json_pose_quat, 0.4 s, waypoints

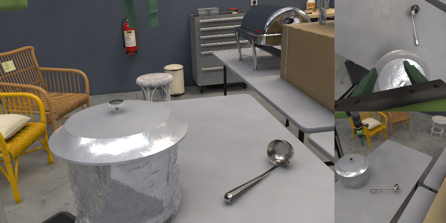R 217 -532 1211, 11 -2 -99, -6 -100 1, 70. Camera -419 -1166 1287, 70 63 -34, 65 -76 -8
{"arm": {"position": [0.217, -0.532, 1.211], "rotation": [0.009, 0.998, -0.029, 0.057], "gripper": 0.070}}

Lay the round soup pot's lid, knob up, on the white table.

{"arm": {"position": [0.077, -0.556, 1.227], "rotation": [0.018, 0.978, -0.097, 0.185]}}
